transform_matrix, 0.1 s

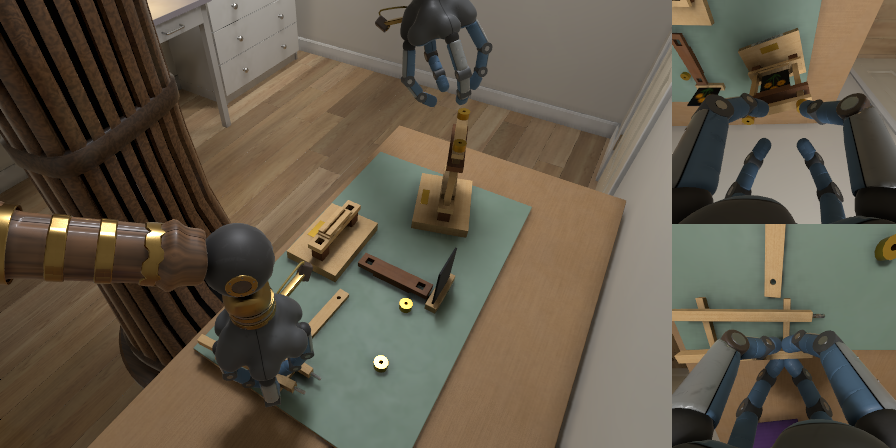R 489 -331 58, 2 1 -100, 59 -81 1, 14, tips 0 -18 177, 14 -5 175, -3 16 176, -16 5 176. L 604 219 289, 37 -2 -93, -54 81 -23, 63, tips 0 41 179, 41 0 178, 0 -41 179, -41 -1 179. Base. Camera 714 -577 720, -29 64 -72, 92 40 -2
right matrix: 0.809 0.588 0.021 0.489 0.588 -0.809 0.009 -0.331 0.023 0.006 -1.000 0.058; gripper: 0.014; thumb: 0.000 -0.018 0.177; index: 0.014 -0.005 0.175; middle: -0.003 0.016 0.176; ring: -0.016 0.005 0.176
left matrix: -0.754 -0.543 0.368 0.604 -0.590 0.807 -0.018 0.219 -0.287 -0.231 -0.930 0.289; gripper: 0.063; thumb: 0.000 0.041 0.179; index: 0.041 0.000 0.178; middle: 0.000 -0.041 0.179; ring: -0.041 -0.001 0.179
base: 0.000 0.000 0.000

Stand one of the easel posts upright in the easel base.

right matrix: 0.753 0.649 0.110 0.488 0.644 -0.761 0.083 -0.304 0.138 0.008 -0.990 0.082; gripper: 0.000; thumb: 0.000 -0.005 0.169; index: 0.001 0.010 0.167; middle: 0.005 0.000 0.166; ring: 0.001 -0.011 0.165
left matrix: -0.754 -0.543 0.368 0.604 -0.590 0.807 -0.019 0.219 -0.287 -0.232 -0.930 0.289; thumb: 0.000 0.042 0.179; index: 0.042 0.000 0.178; middle: -0.001 -0.042 0.178; ring: -0.042 0.000 0.179
